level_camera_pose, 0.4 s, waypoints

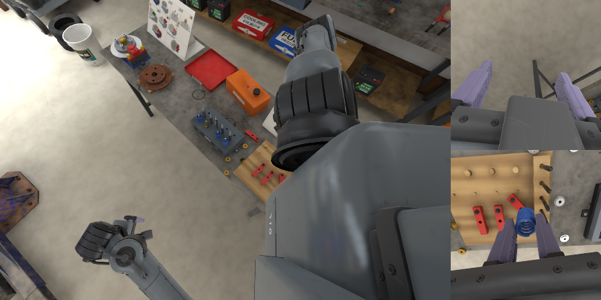R 325 825 241, 1 100 1, 79 0 -61, 29. L -301 719 -23, 0 100 0, 9 0 100, 94. Base. Head -85 68. Camera 1021, 0 93 38, 100 0 0
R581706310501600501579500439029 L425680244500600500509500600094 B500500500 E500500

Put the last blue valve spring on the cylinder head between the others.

R552702330501600501576500436000
